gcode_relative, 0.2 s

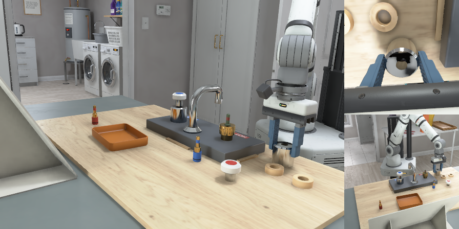R 346 404 852, -1 0 -100, 42 -91 0, 50. Camera 765 1055 1117, -21 -94 -26, -98 21 3

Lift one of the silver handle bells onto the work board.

G91 G1 X-0.4 Y-0.5 Z-1.7 A0.0 B0.0 C0.0 S40.5
